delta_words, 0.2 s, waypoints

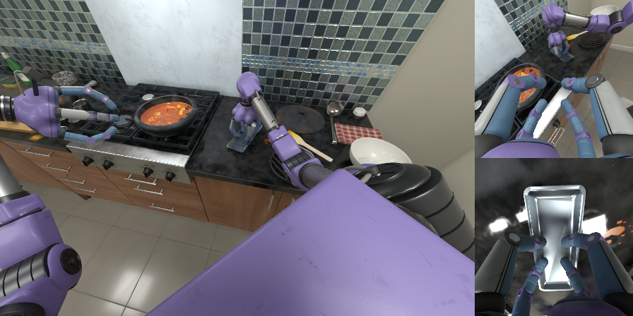R 41 596 686, 0 100 0, 23 0 -97, 48, tips 0 -34 177, 34 0 178, 0 33 178, -32 1 177. L -396 317 439, 70 50 51, 71 -41 -57, 49, tips 0 35 179, 35 0 179, 0 -34 179, -35 0 179. Camera 604, 0 76 66, 100 0 0

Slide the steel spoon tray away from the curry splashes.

R left 21 down 2 away 4 cw 7 open 6t500497501i502500501m500503501r496499501 L right 0 open 1t500500500i500500500m500500501r500500500
